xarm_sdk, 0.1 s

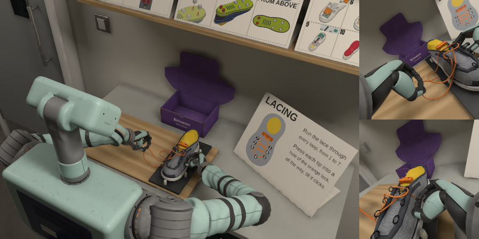R 519 -22 67, -5 88 -47, 100 2 -7, 0, tips 14 30 90, 15 49 91, 5 36 62. L 465 126 108, 14 -24 -96, -99 -3 -14, 0, tips 15 -34 91, 16 -43 93, 5 -38 52. Base. Camera -366 -492 1150, 66 37 -65, 49 -87 0
right.set_servo_cartesian([518.7, -21.8, 66.7, -171.9, -61.7, 84.3])
right.set_gripper_position(0)
right.move_thumb(14.4, 29.9, 90.0)
right.move_index(15.3, 48.8, 91.5)
right.move_middle(5.3, 36.3, 62.3)
left.set_servo_cartesian([465.0, 126.2, 107.8, -171.7, -13.7, -90.4])
left.set_gripper_position(0)
left.move_thumb(14.7, -34.4, 91.0)
left.move_index(15.9, -43.4, 92.6)
left.move_middle(5.2, -38.3, 52.3)
base.move(0.0, 0.0, 0.0)

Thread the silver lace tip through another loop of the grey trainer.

right.set_servo_cartesian([518.1, -20.1, 66.0, -171.8, -61.6, 84.3])
right.move_thumb(14.4, 33.4, 90.0)
right.move_index(15.3, 44.4, 91.4)
right.move_middle(5.3, 36.4, 62.4)
left.set_servo_cartesian([464.9, 126.7, 107.8, -171.7, -13.8, -90.4])
left.set_gripper_position(4)
left.move_thumb(15.7, -42.6, 86.0)
left.move_index(17.9, -35.2, 86.6)
left.move_middle(5.1, -38.0, 52.6)
